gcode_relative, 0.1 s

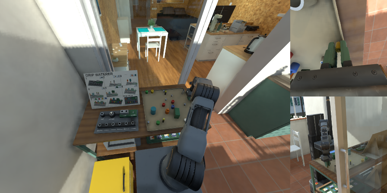R 555 -320 40, 0 0 -100, -5 -100 0, 12. Base. Head -7 47. Camera 19 156 693, 68 -8 -73, -12 -99 0

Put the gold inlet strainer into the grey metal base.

G91 G1 X-1.6 Y14.9 Z10.4 A0.0 B0.0 C0.0 S0.3
